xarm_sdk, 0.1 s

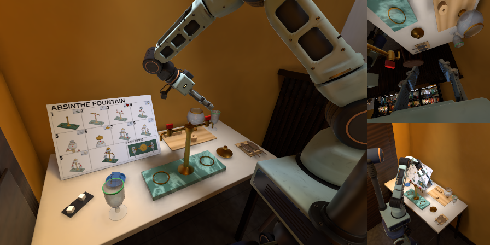R 461 161 284, 9 -79 -61, 99 11 0, 65. Base. Camera -164 459 535, 84 -28 -46, -29 -96 6
arm.set_servo_cartesian([460.8, 161.1, 284.1, 179.9, 52.3, 96.4])
arm.set_gripper_position(403)
base.move(0.0, 0.0, 0.0)

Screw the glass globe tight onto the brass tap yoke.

arm.set_servo_cartesian([504.2, 146.9, 264.5, 179.9, 41.6, 89.6])
arm.set_gripper_position(519)
